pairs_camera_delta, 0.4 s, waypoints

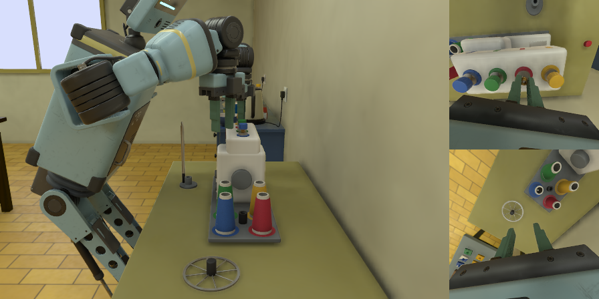R -5 -58 855, 0 96 26, 64 -20 74, 38. L 60 -115 1288, 0 96 27, 28 -26 92, 13. Base. Camera 517, 0 -96 -27

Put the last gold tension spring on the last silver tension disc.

R: position x=+0 y=+0 z=+0 | L: position x=+0 y=+12 z=+4 rotation rx=+0.2 ry=-0.3 rz=+0.0 grip=-12 | base forward=+0 left=+0 turn_left=+0.0
